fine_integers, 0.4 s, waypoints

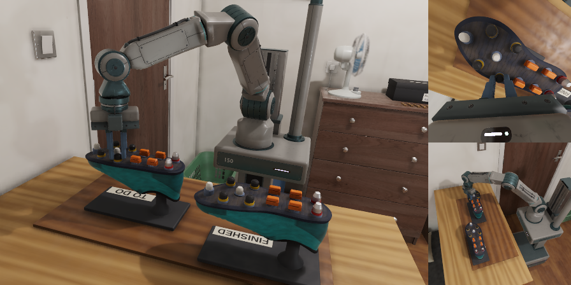R 584 -263 1010, 0 1 -100, -56 83 0, 19. Base. Camera 1203 182 1334, -89 -27 -36, -31 95 6
58358,-26278,101003,-9219,29996,90,1874,0,0,0

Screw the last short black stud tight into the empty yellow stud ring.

58248,-26321,101124,-9117,30034,88,3209,-15,-2,-3
